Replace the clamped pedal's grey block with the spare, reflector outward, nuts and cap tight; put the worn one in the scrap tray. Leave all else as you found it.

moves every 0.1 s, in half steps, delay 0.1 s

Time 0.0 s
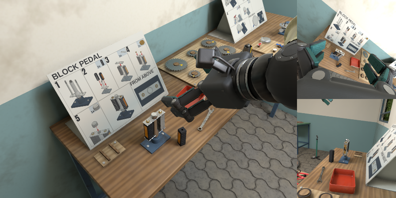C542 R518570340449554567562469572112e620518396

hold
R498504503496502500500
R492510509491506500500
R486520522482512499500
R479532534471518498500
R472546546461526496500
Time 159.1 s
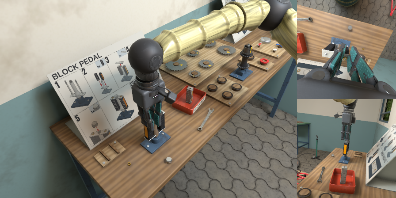C542 R497625367500600500420500440012e599572431

R486498492502596501500e491478483
R484498496502604501500
R482498499500608500500
R483498502500610500496
R484498505502610501500
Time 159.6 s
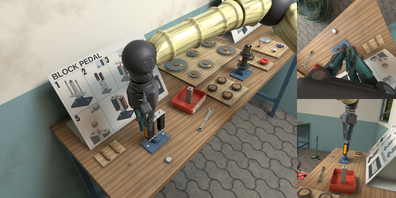C542 R493625367501600500401501517010e597566427

R486498508502608501500
R487498511502608501500
R490498513503610502500
R494498515503610502500
R496498516502610501500
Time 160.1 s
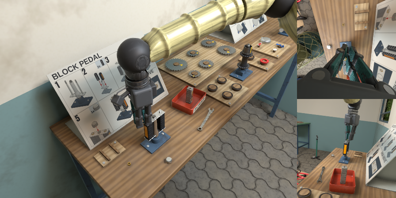C542 R490625370500600499473501596009e597557422

R500498516502608501500
R503498515503608499500
R505498512503594499500
R504498509503574499500
R503498506502546501500
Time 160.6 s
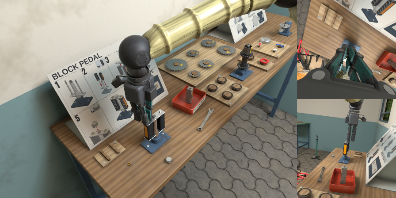C542 R491626373500600499561500579009e600548417

R501498503502518501500
hold
hold
R495494497500474500510
R492490493500446500506
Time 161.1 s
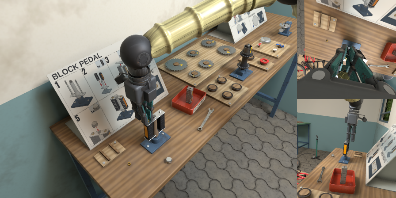C542 R491626374500600500571500571009e601545416

R492490489500418500500
R494496485500400500500e487540523
R498500483500392500500
R500502484500390500500
R504500481500390500500
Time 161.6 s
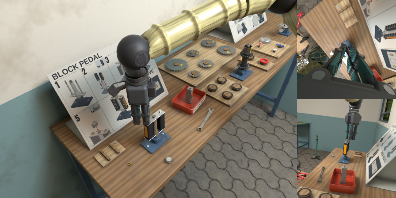C542 R490624371500600500495500600016e598553420

R505500482498390499500
R510500487500390500500
R511500488500392500500
R515498490500390500500
R516498493498390499500
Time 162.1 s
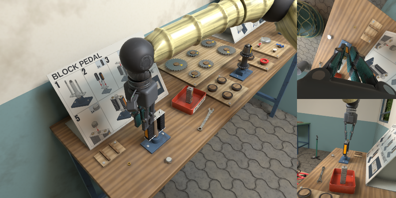C542 R492624367500600500412499548016e597561425

R515500497499392497500
R516502500501392498500
R515502502500394500500e504536521
R513504505500408500500
R510508506498426499500
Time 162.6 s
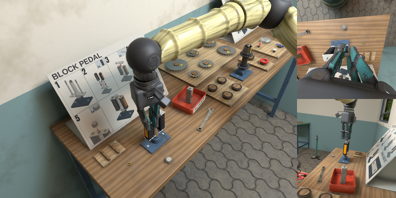C542 R496624367500600500412500453016e598570430

R505506503500454500500
R503502499500482500500
hold
hold
R495500497500526500491
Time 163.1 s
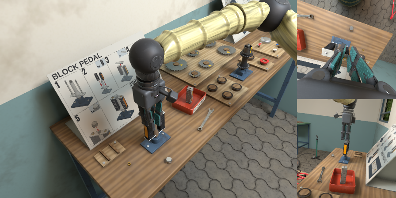C542 R497625368500600500428500430016e599573432

R492500493500554500500
R489500491500578500500
R486500492500594500500
R484500496500606500500
R482500499500608500496
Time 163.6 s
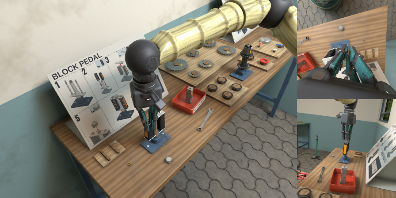C542 R495625367500600500401500486009e598569429

R483500502502610501500e494474483
R484500505502610501500
R484500507502610501500
R487500511502610501500
R490500513502608501500
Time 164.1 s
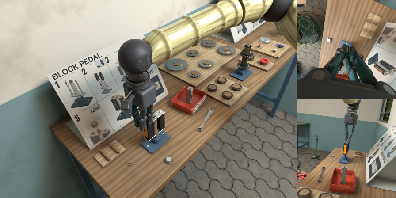C542 R491625368501600499437501577009e596561424

R492500514503608502500
R497500514503608502500
R500500516502610501500
R503500515502610501500
R505500512502596501500
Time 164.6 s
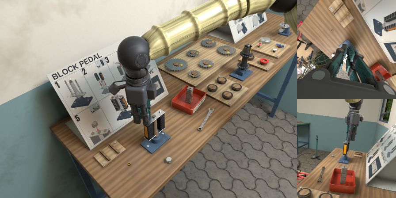C542 R490626372500600499532501595009e599552420

R504500509503574499500
R502500505503546499500
hold
hold
R497496498500474500510
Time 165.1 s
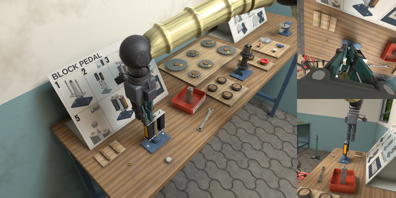C542 R491626374500600500572500569009e601546416

R494494494499446502506
R492492489499420502500
R494496485500400500500
R495498484500392500500
R499500481500390500500
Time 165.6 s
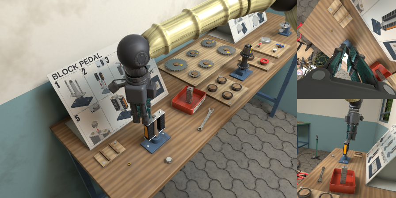C542 R490624371500600500515500599016e599551419

R503500483500390500500e491540520
R507500483500390500500
R510500487500390500500
R511498488498390499500
R515500490498392499500
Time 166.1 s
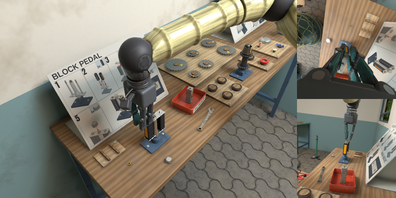C542 R491624368500600500424499564016e597561424

R516500493500390500500
R515500497500390500500
R516500500500392500500
R515502502501396498500
R513504505501408498500e502532517
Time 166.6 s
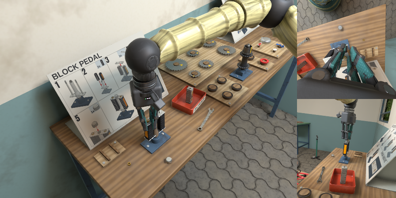C542 R495624367499600500405499470016e598568429

R510506503498426499500
R505506503498454499500
R502502501500482500500
hold
hold
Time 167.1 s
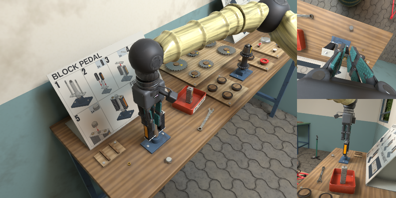C542 R497625368500600500428500430016e599574432

R497500496500526500491
R494500494500554500500
R491500492500578500500
R488500493500594500500
R485500498500604500500
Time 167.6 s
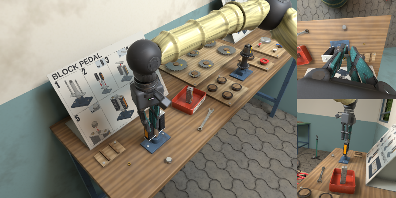C542 R495625367500600500405500468016e598571430

R484500500500608500500
R485500503500610500500
R485500506502610501500
R486500508502610501500
R490500510502608501496e501476487
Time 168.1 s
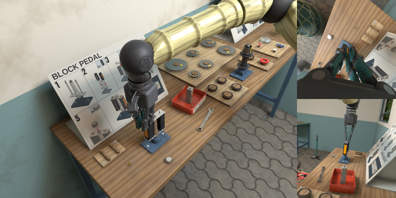C542 R491626367500600500422500563010e597563425

R490500513502608501500
R494500515502610501500
R498500515502610501500
R501500514503610499500
R505500516503608499500
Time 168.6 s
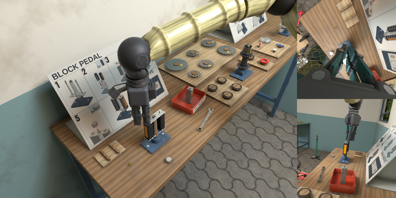C542 R490626371500600499513501599009e598555421

R507500513503594499500
R507500508502574501500
R504500505503546499500
hold
R500500500500504500500
